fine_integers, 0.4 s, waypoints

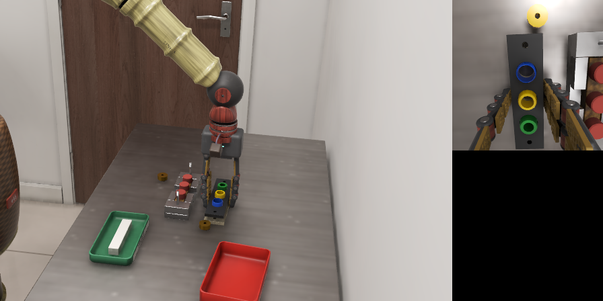R 737 -22 23, 1 0 -100, -100 6 -1, 47. Camera 821 -1220 747, -6 89 -45, 99 9 5
73721,-2223,2257,-21554,22811,-78,4729

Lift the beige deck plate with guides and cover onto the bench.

73721,-2221,2292,-21549,22827,-98,5945
